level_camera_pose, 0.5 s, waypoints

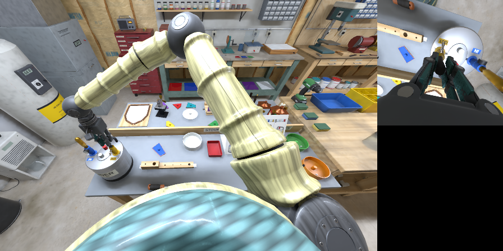R -435 546 383, -1 100 0, -100 -1 0, 19. Base. Head -20 48. Camera 861, 0 74 67, 100 0 0
R391637346499600500400499500019 B500500500 E500500

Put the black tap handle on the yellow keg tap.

R391637346499600501450499587015 E501500
